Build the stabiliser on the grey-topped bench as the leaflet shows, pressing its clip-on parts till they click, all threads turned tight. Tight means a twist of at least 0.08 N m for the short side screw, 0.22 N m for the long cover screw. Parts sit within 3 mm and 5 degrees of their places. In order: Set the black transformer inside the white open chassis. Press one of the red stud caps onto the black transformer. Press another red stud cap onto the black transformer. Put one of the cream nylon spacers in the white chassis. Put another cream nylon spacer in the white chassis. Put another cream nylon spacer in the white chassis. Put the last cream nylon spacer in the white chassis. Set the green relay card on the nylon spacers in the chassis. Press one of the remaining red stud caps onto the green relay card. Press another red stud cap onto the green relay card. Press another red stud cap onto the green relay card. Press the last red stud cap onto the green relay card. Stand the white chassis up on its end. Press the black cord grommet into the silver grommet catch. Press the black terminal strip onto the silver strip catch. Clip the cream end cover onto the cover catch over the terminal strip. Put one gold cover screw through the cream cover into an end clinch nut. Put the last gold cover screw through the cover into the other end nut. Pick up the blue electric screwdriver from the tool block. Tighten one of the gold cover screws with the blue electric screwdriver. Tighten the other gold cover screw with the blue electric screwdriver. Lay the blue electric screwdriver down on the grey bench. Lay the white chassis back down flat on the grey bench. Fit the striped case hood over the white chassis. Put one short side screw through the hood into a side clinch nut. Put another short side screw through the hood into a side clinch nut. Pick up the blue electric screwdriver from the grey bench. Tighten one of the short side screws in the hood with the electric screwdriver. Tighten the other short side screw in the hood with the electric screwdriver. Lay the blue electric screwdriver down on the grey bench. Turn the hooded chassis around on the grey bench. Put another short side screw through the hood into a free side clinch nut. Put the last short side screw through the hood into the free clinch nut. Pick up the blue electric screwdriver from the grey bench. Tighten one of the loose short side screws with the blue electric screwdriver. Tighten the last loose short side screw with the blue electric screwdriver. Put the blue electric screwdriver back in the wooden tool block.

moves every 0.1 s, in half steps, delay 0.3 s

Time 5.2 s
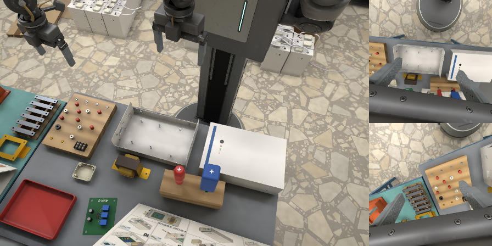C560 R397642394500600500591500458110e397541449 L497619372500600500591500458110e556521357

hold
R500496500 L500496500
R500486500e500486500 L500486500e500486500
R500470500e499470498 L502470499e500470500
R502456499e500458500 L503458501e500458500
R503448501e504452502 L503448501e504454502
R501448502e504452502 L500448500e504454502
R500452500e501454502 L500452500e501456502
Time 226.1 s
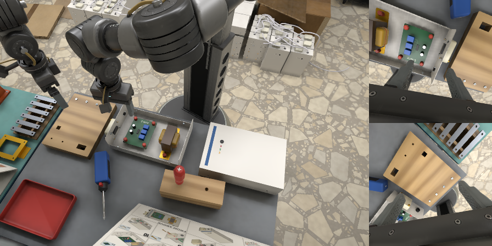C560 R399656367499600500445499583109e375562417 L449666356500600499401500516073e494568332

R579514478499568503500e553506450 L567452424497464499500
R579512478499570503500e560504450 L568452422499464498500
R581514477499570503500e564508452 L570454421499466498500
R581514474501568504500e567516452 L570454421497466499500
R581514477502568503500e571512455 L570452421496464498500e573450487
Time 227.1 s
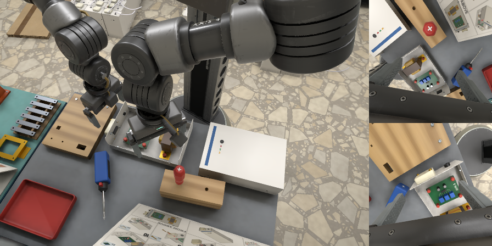C560 R442664355495600505559499581109e406567392 L486641314503600495412500453109e537547313

R502526499 L537508458499480498500
L515528480499490498500
R498500501 L504524495
L500508500
hold
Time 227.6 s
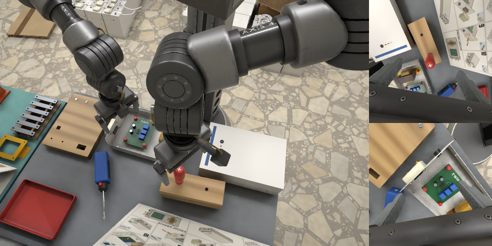C560 R448672353496600505574499568109e414575389 L500636299504600495426500433109e553544312

hold
B500500503
B500500513
B500500528
R504500499 L504500499 B500500542
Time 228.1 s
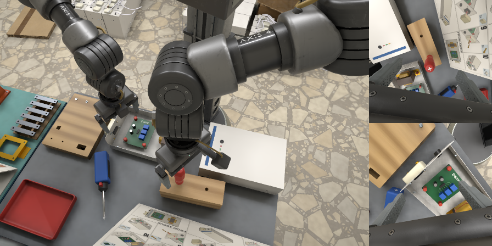C560 R448672353496600505573500568109e414575389 L501638299505600495426500433109e553546312

B500500554
B500500564
L504500499500498500500 B500500571
B500500574
R500498500 B500500575
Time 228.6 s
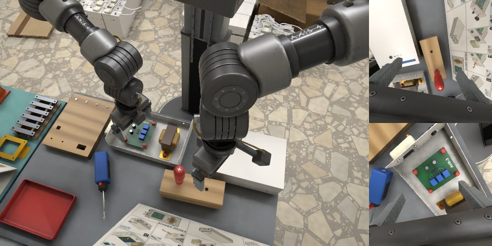C560 R462672345495600505563499578109e422575379 L522638299505600496436500423109e569546317

B500500572
B500500568
B500500560
R497500502 B500500550
B500500537
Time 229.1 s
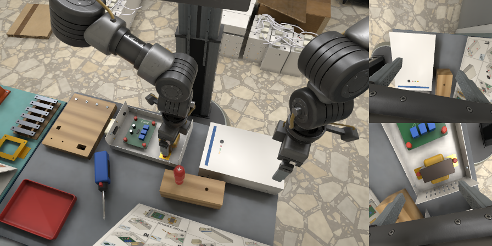C560 R494672336494600503540499592109e446575357 L564638307506600497460500408109e604546337

L494498502 B500500522
L493498500 B500500509
R494500499 L493500497500502500500
L496500498
hold
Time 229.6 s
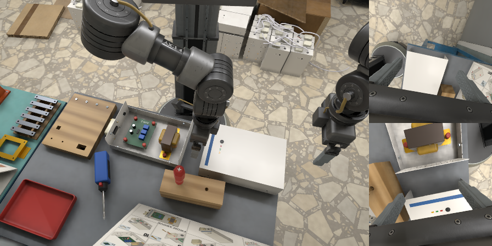C560 R511672335493600502526500596109e463575348 L585638317506600498474500404109e622546354

hold
R501502502 L501504502
R503520501 L501522502
R503534501 L500546500
R503528501 L500570500
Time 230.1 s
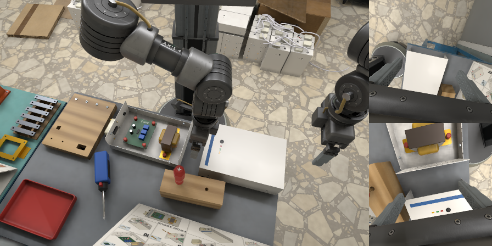C560 R511672335494600502527500596109e463575348 L584639316506600498473500404109e622546354

L502584499
L503592501
L502592503500498500500
L501588504e488552489
L501580502
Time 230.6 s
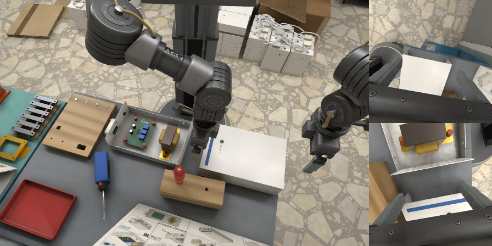C560 R511677335494600502526499596109e465579348 L584654316506600499473500404109e621555352

L500564500
L501548502
L500522500
L501506502
hold
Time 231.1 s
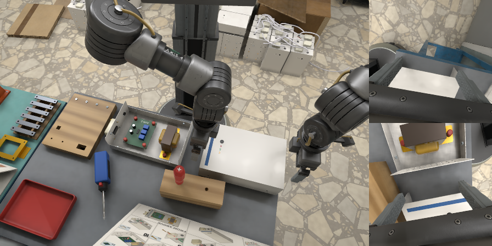C560 R511677335494600502527499596109e465579348 L585675317507600499474501404109e618569349

hold
hold
hold
R499500498
hold
hold
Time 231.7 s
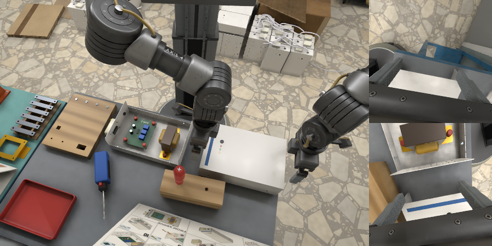C560 R511677335494600502527500596109e465579348 L585677317506600499474500404109e618571349

R498500501
hold
hold
R504510499498500501500 L494510499499500498500
R506520498 L492520498
R506530498 L493530500
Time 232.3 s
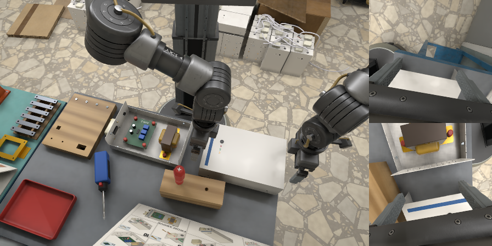C560 R511677334494600502527500596109e464579348 L585677317506600499474500404109e618571349

R503532498 L496532501
R506526498 L496526501
R506518498 L495518503
R509510499 L491510504
R511504498 L488504503
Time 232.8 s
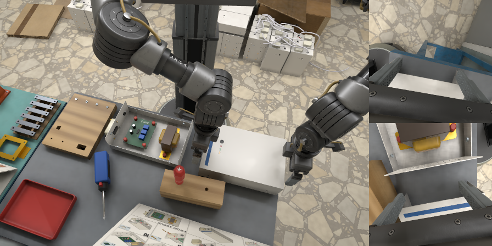C560 R512683334493600502527500596109e467583349 L584683317507600498474500404109e616575348

R513500498 L486500505
R514498495 L485498506
R515494497 L483494504
R515484497 L483484504
R515460497 L483460504
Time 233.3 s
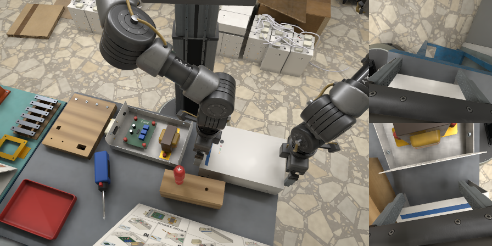C560 R514685334492600502527500596109e470585350 L583685317508600498474500404109e614577348

R516434499 L482434505e508450502
R514412500 L481412503
R511404502e490418492 L476406507
R487412509e469414490 L453416513
R461434517e442432489 L425436522
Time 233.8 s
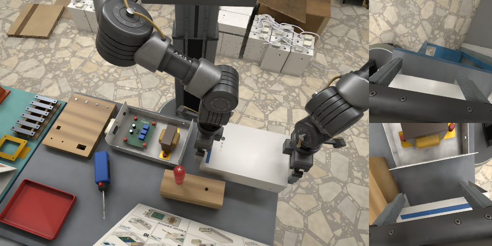C560 R514677333491600502526500597109e469581349 L583676317509600498474500403109e616572348

R436462524499502496500 L400464527
R423484528 L386484528
R419492530 L383492531501502504500
R422494531501502497500 L386496531
R425494532501502497500 L390496533499502506500e417504481
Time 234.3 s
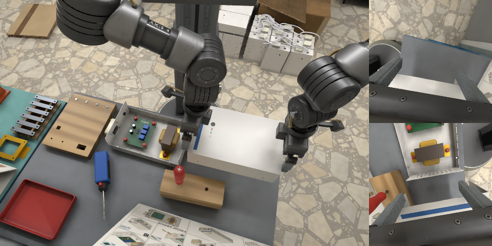C560 R501661337491600501527501596109e457565346 L570661321509600498474500403109e612561347

R423492533e411490512 L388496535e414500483
R422492531501502494500e407488517 L387494533501502504500
R419494530e408490521 L384494532
R419496530501502494500e411494526 L384496532498502504500
R422494531 L385496534498502504500
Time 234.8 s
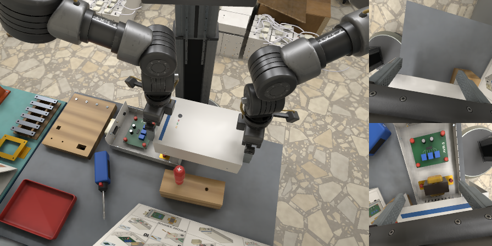C560 R477661345491600501528501596109e432564347 L545661328509600498473501404109e593562341

R422494531501502497500 L388496535499502506500e402498506
R424494530501502497500 L388494535e401486511
R425494529499502496500 L390494533499502506500e402488516
R433498526 L398500531
R456512517 L422514524
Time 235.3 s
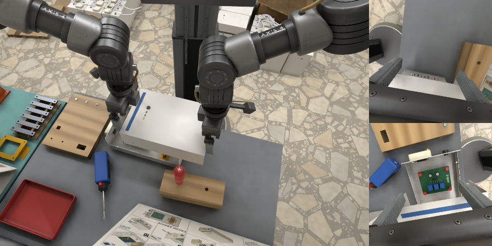C560 R452661353491600502529501596109e408562354 L520662335509600498471501404109e569564340

R484522508 L451524516
R507516500 L474518508
hold
hold
R515494497499500496500
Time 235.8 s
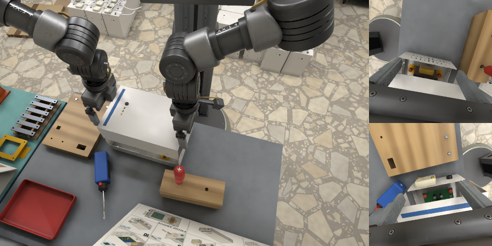C560 R436665358491600502530501595109e391564363 L504665339509600498470500405109e551565343

hold
L480494506
L482494505501500504500
hold
hold
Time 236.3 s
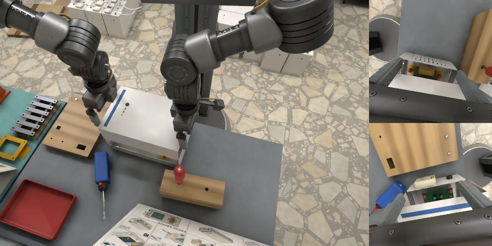C560 R436665358491600502530501595109e391565363 L504666339509600497470500405109e551566343

hold
R515496497498500497500 L481494508499498506500
R514496495495498496500 L481496508496498505500
R515500494 L483500507
R517502496 L483504507
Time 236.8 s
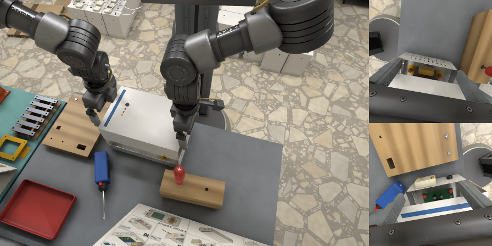C560 R436665358491600502530501595109e391565363 L504666339509600497470500405109e551566343

R517508496 L483508507
R517508496 L483510507
R517504496
hold
hold
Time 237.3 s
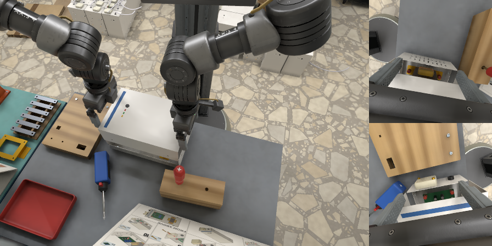C560 R436667358491600500530502595109e391567363 L504668339509600496470499405109e550567343

hold
R517514496 L483516507
R517534496 L483536507
R517546496 L485546506
R517546496 L485546506
R517542496e511530495 L485542506
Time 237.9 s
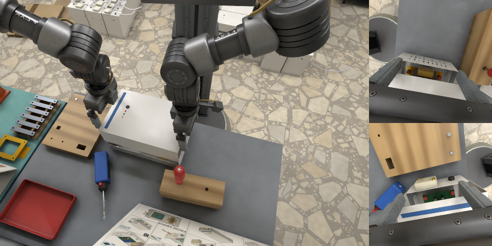C560 R436669358491600500530503595109e391569363 L504670339509600496470498405109e550569343

R517534496e511522495 L485536506
R517524496 L485526506
R517516496 L485518506
R515508497 L483508507
L483502507
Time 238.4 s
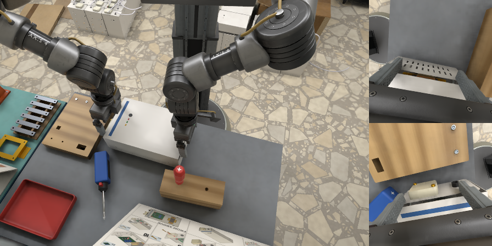C560 R436682358491600501530502595109e393578363 L504682339509600496470499405109e548579344

hold
hold
R517504496499498488500 L486506507505498511500
R517506496498498482500 L487508509507498517500
R516506492497492485500 L490508517507492514500
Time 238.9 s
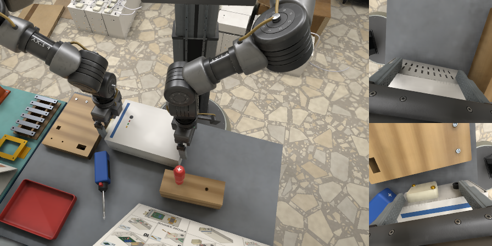C560 R436684358491600501530502595109e393579363 L504684339509600496470499405109e548581345

R514504488500486493500 L494506526503486508500
R516502484501480497500 L496504537501480504500
R516502484501476497500 L498502543499476503500
R518502483502472496500 L499500544501472502500
R518500483502470496500 L497500546501472502500
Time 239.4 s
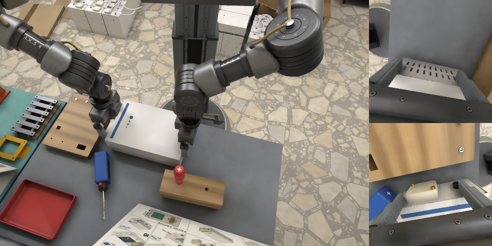C560 R436685357498600499526501596109e388580367 L505686342501600499474500403109e554582343

R520500484501470497500 L495500547501472504500
R520500487501470497500 L493500546501472504500
R523500487501470497500 L493500546499470503500
R524500489502470496500 L491500544501470502500
R525500490502472496500 L490500543501472502500
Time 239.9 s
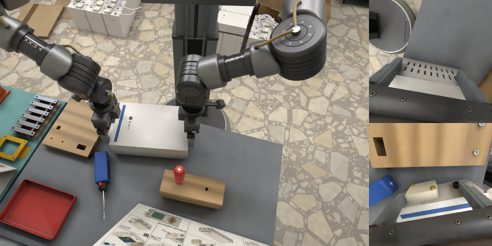C560 R437685353498600499507501600109e390580365 L507686352501600499493500400109e557585343

R526500492502474496500e520492484 L490498538499474503500
R525500495501476497500e519492485 L489498534499478503500
R522500497501482497500 L491500526499482503500
R513500501502488496500 L494500516499488503500
R501500504502492496500 L499498513
